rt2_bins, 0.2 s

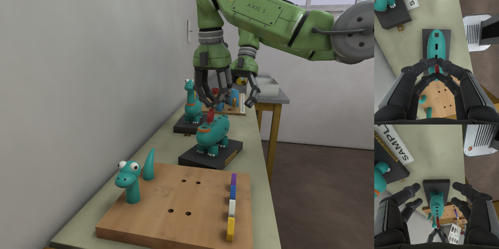R 507 -26 112, 4 38 -92, -99 11 0, 64, tips 18 -40 146, 18 40 147, -18 40 147, -18 -40 146. L 527 159 152, -2 -17 -99, -99 11 1, 0, tips 18 6 147, 18 -7 148, -18 -6 147, -18 8 147. Base. Camera 318 756 299, 41 -85 -33, -90 -44 1

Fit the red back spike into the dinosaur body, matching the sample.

0 128 128 128 128 128 128 127 128 128 128 128 128 128 128 128 128 128 128 128 127 128 125 127 127 128 255 128 127 128 128 131 127 128 131 126 128 126 127 128 128 128
